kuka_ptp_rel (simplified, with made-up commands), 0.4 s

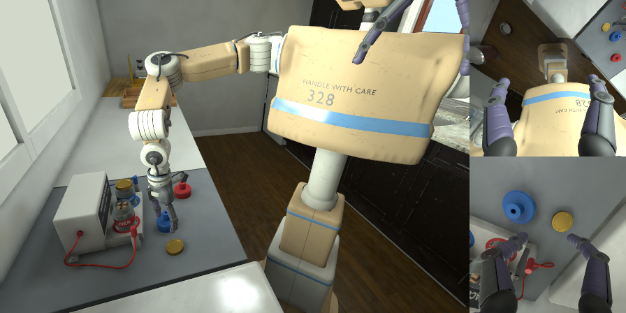R joints 76 49 -104 83 -65 -6 54, 381 -392 92, -1 0 -100, 33 94 0, 66, tips 0 -41 146, 0 41 147. L joints 170 -1 -125 91 -45 79 -80, 275 73 579, 0 0 -100, 0 -100 0, 126, tips 0 75 146, 0 -74 147. Torso joints 714. Base. Camera 759 2 609, -79 -37 -48, -45 89 6

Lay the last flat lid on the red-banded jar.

R: PTP_REL {A1 -4.78, A2 -6.41, A3 -0.22, A4 -6.24, A5 3.94, A6 -1.26, A7 -0.32}
R: GRIP(66.6)
L: PTP_REL {A1 0.05, A2 -0.10, A3 0.18, A4 -0.06, A5 -0.04, A6 0.05, A7 0.15}
